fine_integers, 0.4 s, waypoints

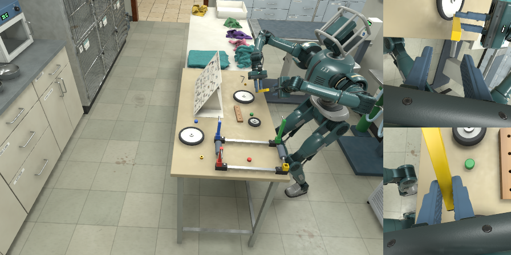R 442 -64 966, 1 61 -79, 100 -3 0, 15. L 439 101 1072, -4 -75 -66, -12 -65 75, 38. Base. Camera 1224 1218 1882, -20 -73 -66, -97 23 4
44197,-6387,96619,-18739,-18179,-6332,1501,43912,10135,107186,22849,-1562,212,3805,0,0,0

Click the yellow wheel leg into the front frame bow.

43889,-1823,97624,-18055,-17934,-6866,48,43888,10467,107556,23000,-22,14,3805,-38,-53,0
